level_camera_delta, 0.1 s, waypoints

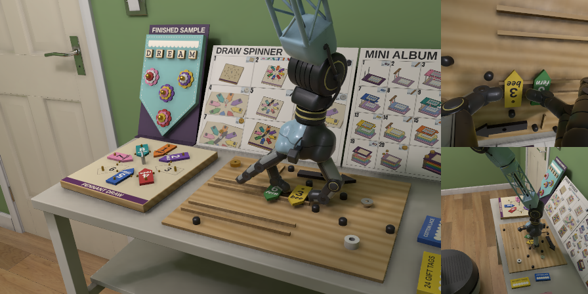R 130 475 797, -12 99 7, -86 -14 49, 41, tips 0 -33 158, 30 125 157, 0 31 160, -30 123 158. Camera 495, -3 40 92, 100 8 0

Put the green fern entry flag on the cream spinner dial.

R500499500500499500499t500500500i500501500m500499500r500501499
